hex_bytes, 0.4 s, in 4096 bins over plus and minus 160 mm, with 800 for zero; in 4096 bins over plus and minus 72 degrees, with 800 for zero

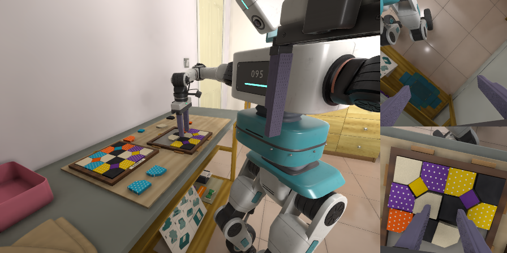R -41 321 799, 3 100 7, -40 8 -91, 50. L 153 99 184, 0 100 0, 39 0 -92, 128. Base. Camera 1180, -1 34 94, 100 4 0

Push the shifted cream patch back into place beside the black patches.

7DA8087E47F881889B9B5800800800800800800000800800800
